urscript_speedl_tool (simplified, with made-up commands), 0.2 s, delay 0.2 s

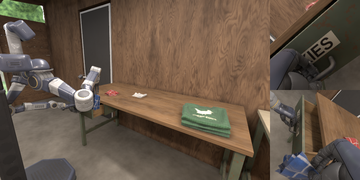R -342 323 1002, 0 100 0, -45 0 89, 0, tips 16 41 122, 21 56 125, 4 57 124, -12 53 122, -27 55 109. L -592 572 1207, 28 89 37, -56 46 -69, 0, tips 16 -43 122, 20 -57 125, 4 -56 125, -13 -59 121, -27 -56 109. Base. Camera 1243, 1 26 97, 100 -2 0

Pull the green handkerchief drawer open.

right: speedl(in_tool([0.000, 0.000, 0.000, 0.00, 0.00, 0.00]), a=5)
right: rq_move(255)
right: set_thumb([0.000, 0.000, 0.000])
right: set_index([0.000, 0.000, 0.000])
right: set_middle([0.000, 0.000, 0.000])
right: set_ring([0.000, 0.000, 0.000])
right: set_little([0.000, 0.000, 0.000])
left: speedl(in_tool([-0.002, 0.100, -0.050, -0.09, 0.00, 0.01]), a=5)
left: rq_move(255)
left: set_thumb([0.000, 0.000, 0.000])
left: set_index([0.000, 0.000, 0.000])
left: set_middle([0.000, 0.000, 0.000])
left: set_ring([0.000, 0.000, 0.000])
left: set_little([0.000, 0.000, 0.000])
set_base([0.000, 0.000, 0.00])
